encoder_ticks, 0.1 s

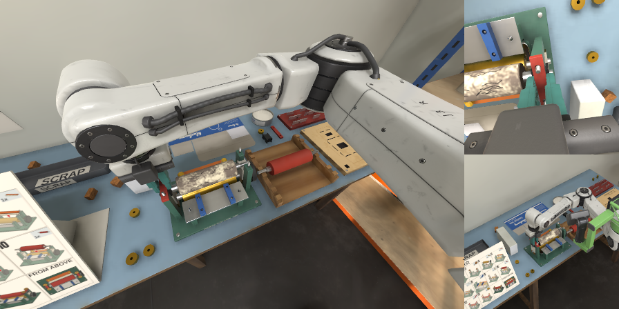R joints 22 90 -88 118 91 -92 -81, 752 236 149, 0 0 -100, 4 100 0, 15. Torso joints 362. Base. Head -25 50. Camera 512 162 479, 58 -27 -76, -43 -91 0
2294,3068,1046,3394,3080,1001,1126,15,362,0,0,2048,1762,2615

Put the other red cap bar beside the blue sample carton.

2294,3071,1051,3394,3085,998,1127,0,362,0,0,2048,1762,2615
